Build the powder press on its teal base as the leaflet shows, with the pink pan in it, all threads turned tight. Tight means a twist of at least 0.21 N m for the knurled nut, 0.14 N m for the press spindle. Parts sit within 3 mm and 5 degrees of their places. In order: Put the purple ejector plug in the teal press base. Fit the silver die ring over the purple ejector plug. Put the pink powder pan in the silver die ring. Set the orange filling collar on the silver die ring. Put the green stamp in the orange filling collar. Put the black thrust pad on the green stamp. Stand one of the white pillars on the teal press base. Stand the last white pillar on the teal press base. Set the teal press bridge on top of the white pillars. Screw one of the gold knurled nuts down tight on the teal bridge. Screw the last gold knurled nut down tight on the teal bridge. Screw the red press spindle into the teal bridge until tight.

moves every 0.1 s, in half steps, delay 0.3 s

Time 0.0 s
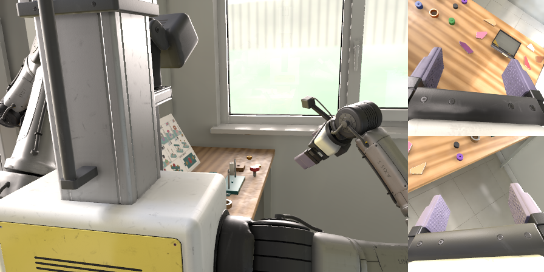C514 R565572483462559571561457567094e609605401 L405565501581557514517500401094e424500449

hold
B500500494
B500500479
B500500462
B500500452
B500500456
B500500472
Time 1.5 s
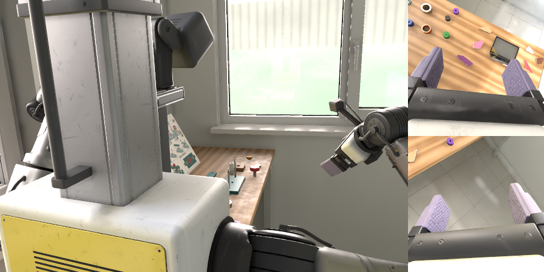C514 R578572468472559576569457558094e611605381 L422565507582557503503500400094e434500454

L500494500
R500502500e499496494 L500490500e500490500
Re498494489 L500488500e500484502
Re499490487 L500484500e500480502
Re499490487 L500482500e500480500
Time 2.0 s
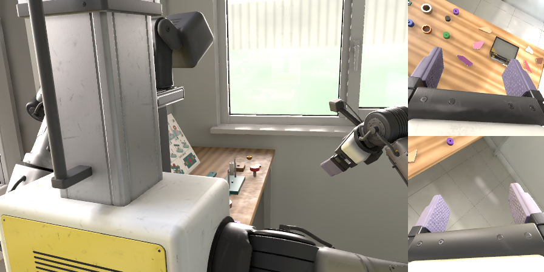C514 R578572468472559576569457558094e611605381 L422565508582557503503500400094e434500454

Re499488487 L500476500e500476500
Re497488485 L500472500e500472500
Re498486483 L500470500e500470500
Re496484481 L500468500e500466500
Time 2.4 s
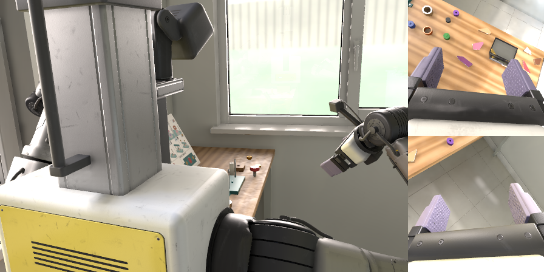C514 R578573468472559576569457558094e611603379 L422561508582557503503500400094e434497454

Re496482481 L500464500e500464500
Re497478479 L500460500e500460500
Re495478476 L500460500e500460500
Re495476478 L500458500e500458500
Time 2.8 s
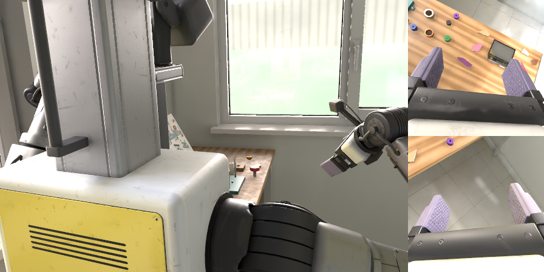C514 R578573468472559576569457558094e610600375 L422554507582557503503500400094e434490454

Re495478478 L500456500e502458500
Re493476478 L500454500e500456498
Re493476478 L500454500e500456498
Re492474480 L500452500e500456498
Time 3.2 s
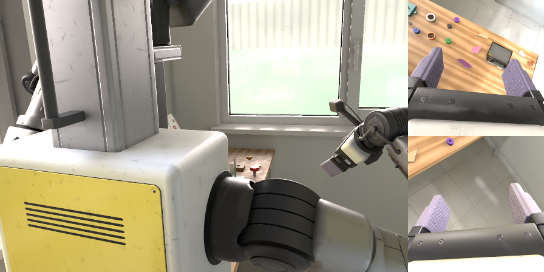C514 R578573468472559576569457558094e609596371 L422546507582557503503500400094e434482454

Re492474480 L500450500e500456498
Re492474480 L500450500e500454498
Re492474482 L500454500e500456500
Re492474482 L500456500e500456500
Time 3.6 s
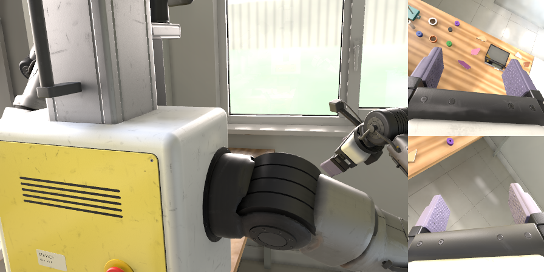C514 R578573468472559576569457558094e608591367 L422536507582557503503500400094e434473454

Re492474484 L500458500e500456500
Re492472484 L500456500e500456500
Re492472484 L500458500e500456502
Re492472484 L500458500e500456502
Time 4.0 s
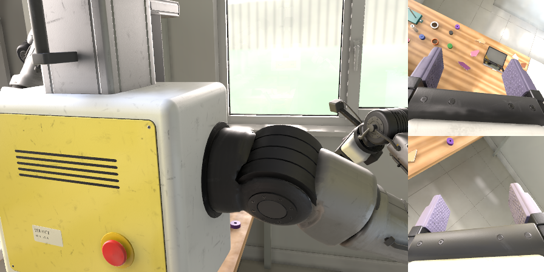C514 R578573468472559576569457558094e606585363 L422526508582557503503500400094e434464453

Re489472485 L500460500e500456502
Re489472485 L500462500e500456502
Re489472487 L500464500e499458504
Re491474487 L500466500e499460504
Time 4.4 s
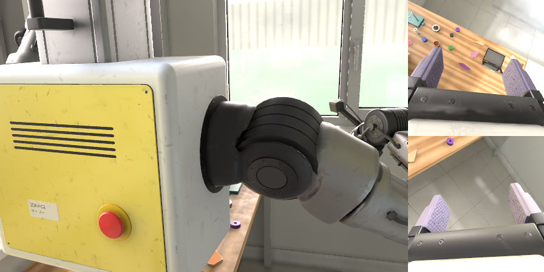C514 R578573468472559576569457558094e604580360 L422517507582557503503500400094e434455453

R500498500e492476490 L500468500e500466502
Re494480492 L500472500e500470500
Re493484494 L500474500e500474500
Re495486495 L500478500e500478500
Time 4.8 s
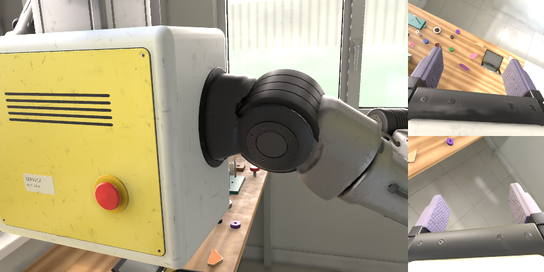C514 R578573468472559576569457558094e602574357 L422510507582557503503500400094e434446454

Re495488495 L500480500e500482500
L500486500e500486500
R500498500 L500488500e500490500
Le500494500
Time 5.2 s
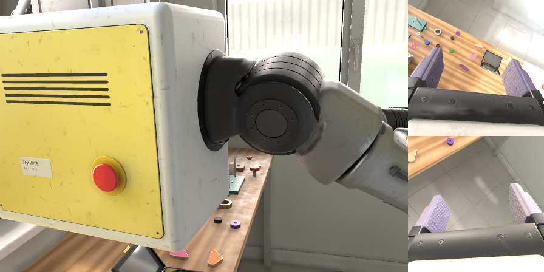C514 R578573468472559576569457558094e601570356 L422505507582557503503500400094e434440454

L500496500
hold
hold
R474508498498498501500
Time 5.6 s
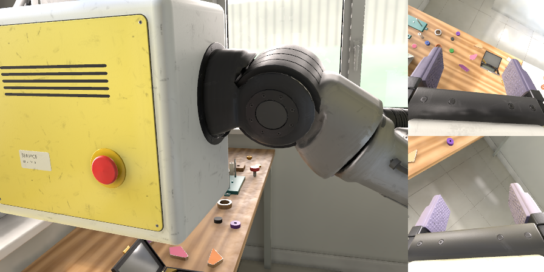C514 R578573468472559576569457558094e600569355 L422503507582557503503500400094e434438454

R444518495498494501495
R414528490491486502500
R400532487486476505489
R397532486482470506500
R395534485481468504491
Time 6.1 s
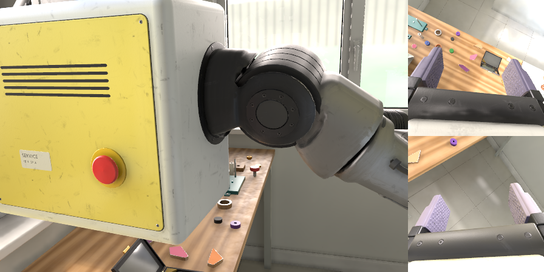C514 R573574468471559575568458560094e599571356 L422503507582557503503500400094e434438454

R395534485481468502500
R395534485481468502495
R397534486479470501500
R397534484479470501494
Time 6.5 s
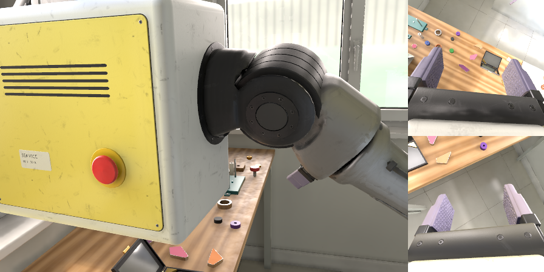C514 R552581465456566561557468576078e596575363 L422503507582557503503500400094e434438454

R397534484480470499500
R397534484480470497495
R399534484481470495500
R401534485481472495496e443530565
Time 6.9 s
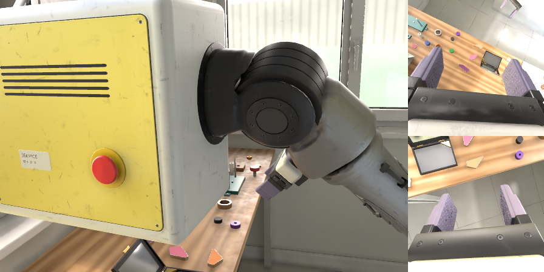C514 R531588462444573540539480590067e590581374 L422503507582557503503500400094e434438454

R401532485483474494500
R403530485485478494500
R422526490491486496500
R444518493496494499500
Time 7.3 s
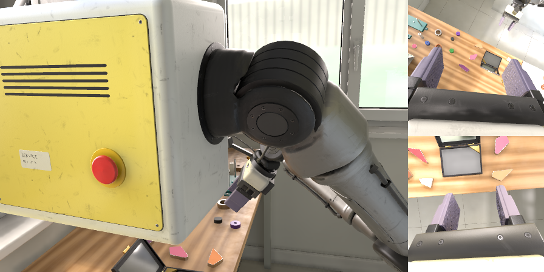C514 R510596459440578517519493598058e581587387 L422503508582557503503500400094e434438454

R472510497
R490504500
R500500500500500500500
hold
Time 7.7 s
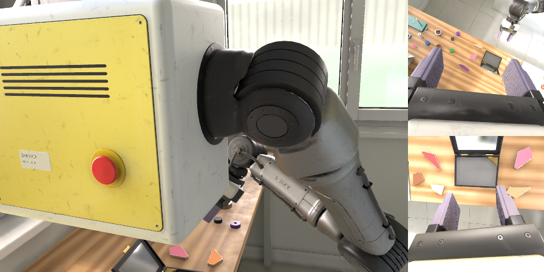C514 R493601457441581505508500600058e570591396 L422503508582557503503500400094e434438454

hold
B504500500
B510501500
B518502500
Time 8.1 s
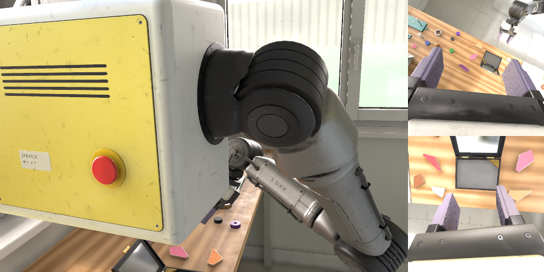C514 R492602457441581505507500600058e569592397 L422503507582557503503500400094e434438454

B526503500
B534504500
B541505500
B547505500
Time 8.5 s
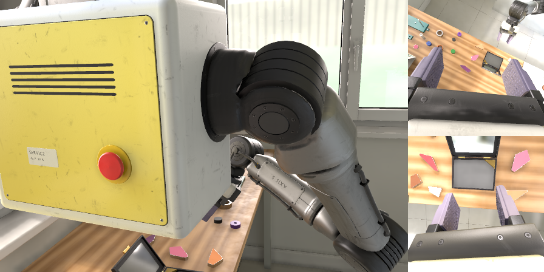C514 R493602461441581505507500600058e570592400 L423503512582557503503500400094e435438458

B553506499
B558506499
B563507499
B567508500
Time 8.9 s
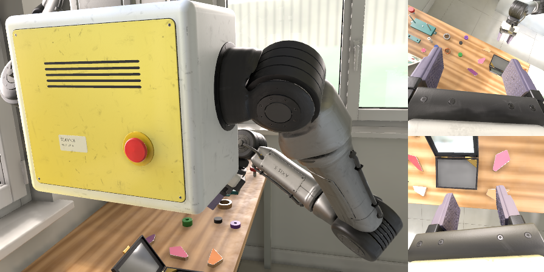C514 R498602478441581505507500600058e575592415 L428503529582557503503500400094e439438473

B570508500
B572508500
L502500500 B574508499
B576508499
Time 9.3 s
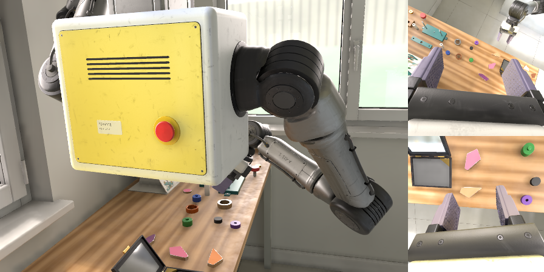C514 R505602504441581505508500600058e582592440 L436503555582557503503500400094e446438498

B576509500
B575509500
B573508500
B571508499
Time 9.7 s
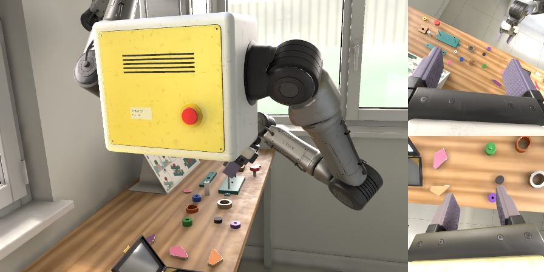C514 R514602533441581505508500600058e590592469 L445503585582557502503500400094e455438527

B568508499
B565507499
B560507500
B555507500
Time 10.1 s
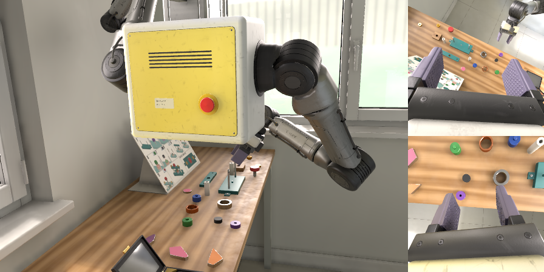C514 R522602562441581505508500600058e598592498 L453503614582557502503500400094e463438557

B549506500
B543505500
B536504500
B529503500
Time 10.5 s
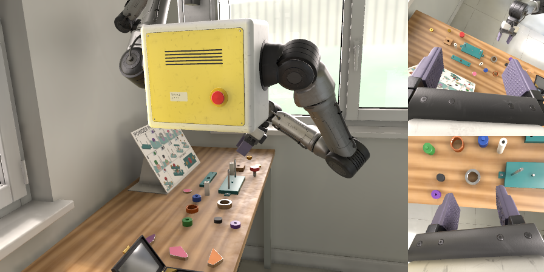C514 R528602586441581505508500600058e605592523 L459503637582557502502500400094e470438581

B521502499
B514502499
hold
hold
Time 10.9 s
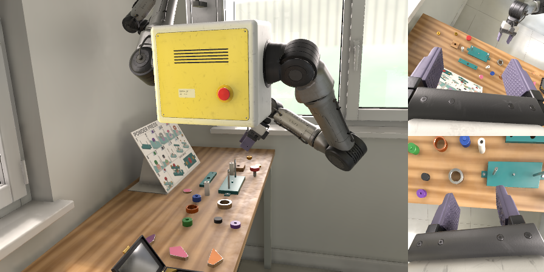C514 R533601600441581505508500600058e610592538 L464503651582557502502500400094e475438596

hold
hold
hold
R493514476
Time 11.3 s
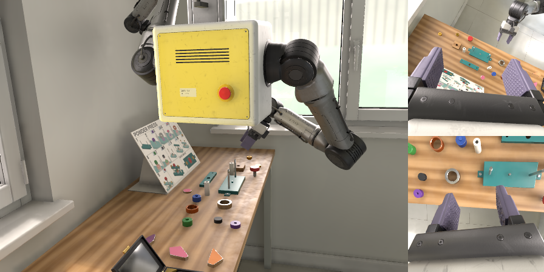C514 R533602602441581505508500600058e611592541 L464503653582557502502500400094e476438600

R485530449500498500500
R479544423500494500500
R475548414500492500500
R474552410500490500500
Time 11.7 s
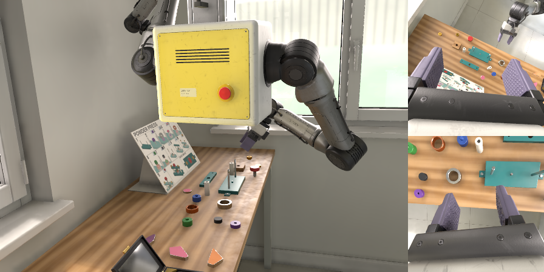C514 R532603599441581505508499600058e611592540 L464503653582557502502500400094e476438600

R475554408500488500500
R475556408500488500500
R474556410498490500500
R474556410498490500500e492512430
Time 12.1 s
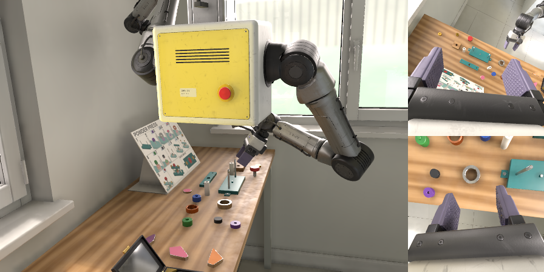C514 R527613582441581502502499600058e611596527 L464503653582557502502500400094e476438600

R476556410500490500500
R476558410500488500500
R476560412500488500500
R475560416500490500500
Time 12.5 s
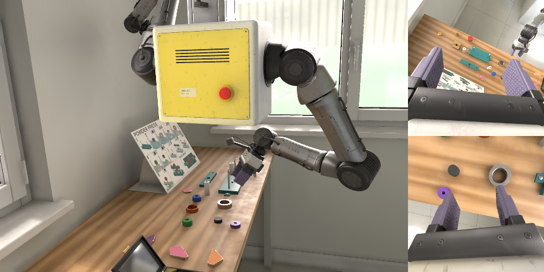C514 R522625563441581497494500600058e610598513 L464503653582557502502500400094e476438600

R478560421500494500500
R486554439500496500500
R491544461
R494526482
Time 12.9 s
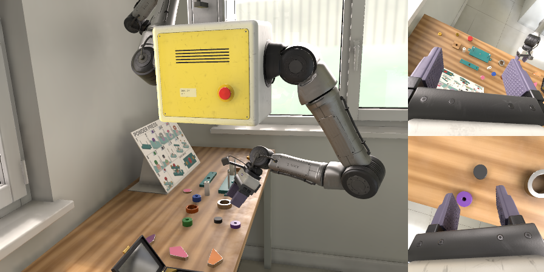C514 R517637545442581493487500599058e609599500 L464503653582557502502500400094e476438600

hold
hold
hold
hold
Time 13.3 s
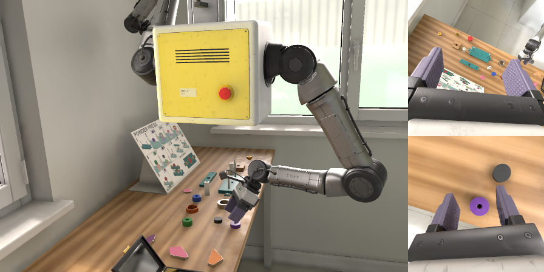C514 R515645538442581492486500599058e608599494 L464503653582557502502500400094e476438600

R501512502498500500492
R503526503498500500490
R503534503
R502532500
R500522500
hold
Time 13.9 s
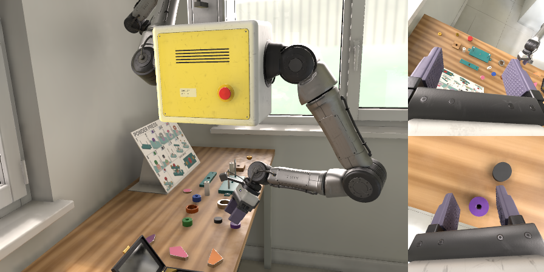C514 R515648538442581491486500599058e607599494 L464503653582557502502500400094e476438600

hold
R500500500500500500479
hold
hold
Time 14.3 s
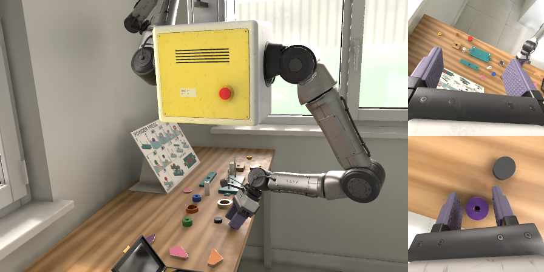C514 R515652538442581491486500599048e607599495 L464503653582557502502500400094e476438600

hold
hold
hold
hold
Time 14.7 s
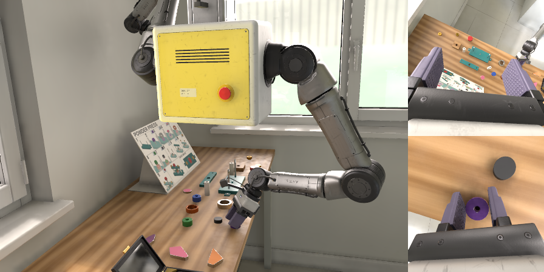C514 R515652538442581491486500599035e607599495 L464503653582557502502500400094e476438600

hold
R502466500500500500504
R501432502
R501404513500504500500
R500396525500510500500
R500396541500514500500
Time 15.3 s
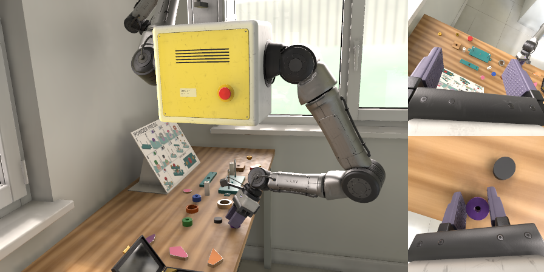C514 R515650538442581491486500599035e607599494 L464503653582557502502500400094e476438600

R501404558500516500500
R501418581500518500500
R502436597500520500500
R503458610500520500500
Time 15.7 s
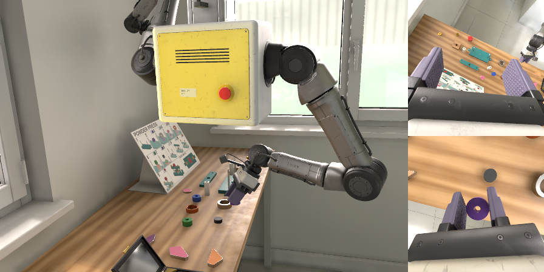C514 R516630543442581495492500600035e608599497 L464503653582557502502500400094e476438600

R504476614500520500500e469512569
R505488618500522500500
R505496618500522500500
R505500618502520500500
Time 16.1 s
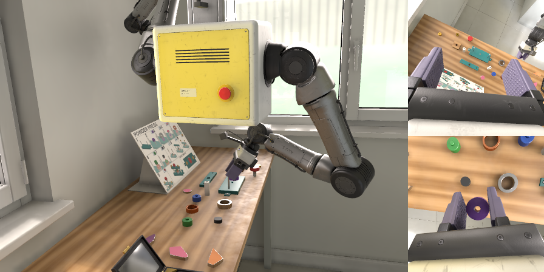C514 R516616561442581503505501600035e604602511 L464503653582557502502500400094e476438600

R505500618502520500500
R505502618502520500500
R505504618500520500500
R505516616500520498500e463494559
